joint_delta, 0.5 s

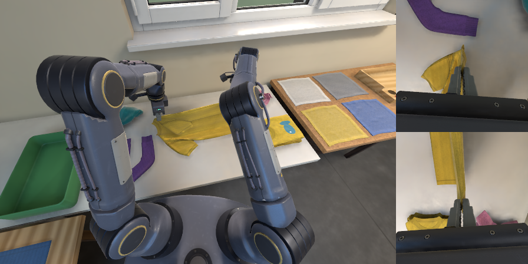R joints -31 68 -67 51 -140 -82 57, 635 -159 184, 0 1 -100, 94 35 1, 3. L joints -31 37 -35 89 -8 63 117, 496 211 185, -5 12 -99, 94 35 0, 4. Torso joints 524. Base. Head 3 55. Camera 46 4 727, 57 3 -82, 5 -100 0

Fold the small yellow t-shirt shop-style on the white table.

R441458496658520623437497 L445468470606459386556501 B500500500
